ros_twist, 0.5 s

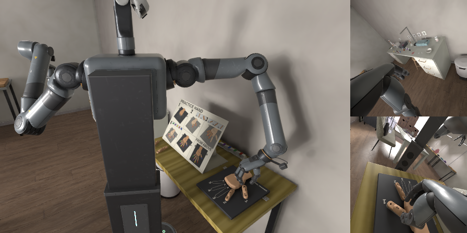R -75 -507 75, -1 1 -100, 19 98 1, 29, tips 17 24 123, 26 69 124, 6 69 125, -13 40 66. L 373 450 440, 0 0 -100, -100 0 0, 96, tips 17 13 122, 29 -106 123, 6 -107 125, -18 -107 121. Base. Camera -716 -105 716, 91 -9 -42, -10 -99 0

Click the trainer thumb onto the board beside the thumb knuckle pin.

right_twist: {linear: {x: 0.029, y: -0.015, z: 0.006}, angular: {x: -0.01, y: 0.02, z: 0.01}}
right_gripper: {position: 0.029}
right_thumb: {thumb_x: 0.000, thumb_y: 0.000, thumb_z: 0.000}
right_index: {index_x: 0.000, index_y: 0.000, index_z: 0.000}
right_middle: {middle_x: 0.000, middle_y: 0.000, middle_z: 0.000}
right_ring: {ring_x: 0.000, ring_y: 0.000, ring_z: 0.000}
left_twist: {linear: {x: 0.000, y: 0.000, z: 0.000}, angular: {x: 0.00, y: 0.00, z: 0.00}}
left_gripper: {position: 0.096}
left_thumb: {thumb_x: 0.000, thumb_y: 0.000, thumb_z: 0.000}
left_index: {index_x: 0.000, index_y: 0.000, index_z: 0.000}
left_middle: {middle_x: 0.000, middle_y: 0.000, middle_z: 0.000}
left_ring: {ring_x: 0.000, ring_y: 0.000, ring_z: 0.000}
cmd_vel: {linear: {x: 0.000, y: 0.000}, angular: {z: 0.000}}
